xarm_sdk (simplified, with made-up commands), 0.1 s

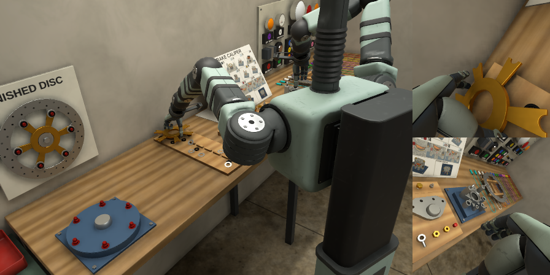R 454 -302 1068, 0 1 -100, 62 -79 -1, 81, tips 13 -10 103, 18 89 104, 3 90 105, -11 90 102. L 689 155 882, -4 -1 -100, -98 -19 4, 81, tips 13 -3 105, 22 -120 83, 3 -113 98, -8 -34 55. Base. Camera -442 571 1511, 78 -39 -49, -48 -87 -8
right.set_servo_cartesian([453.9, -301.7, 1068.1, -179.7, -0.2, 38.2])
right.set_gripper_position(850)
right.move_thumb(12.5, -10.3, 103.3)
right.move_index(17.7, 89.0, 104.3)
right.move_middle(3.3, 89.6, 105.3)
right.move_ring(-10.5, 89.9, 102.2)
left.set_servo_cartesian([689.2, 155.2, 882.2, 177.6, 0.1, -79.1])
left.set_gripper_position(850)
left.move_thumb(13.2, -3.2, 105.0)
left.move_index(21.8, -119.6, 82.9)
left.move_middle(3.4, -113.1, 98.5)
left.move_ring(-8.2, -33.7, 55.2)
base.move(0.0, 0.0, 0.0)

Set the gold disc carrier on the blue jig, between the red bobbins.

right.set_servo_cartesian([453.9, -301.9, 1068.0, -179.7, -0.1, 38.2])
left.set_servo_cartesian([689.1, 155.1, 882.2, 177.6, 0.2, -79.1])
left.set_gripper_position(815)
left.move_thumb(14.8, -18.4, 104.7)
left.move_index(21.7, -119.8, 82.9)
left.move_middle(2.4, -101.1, 104.5)
left.move_ring(-8.3, -33.9, 54.7)
base.move(0.3, -0.1, 0.0)
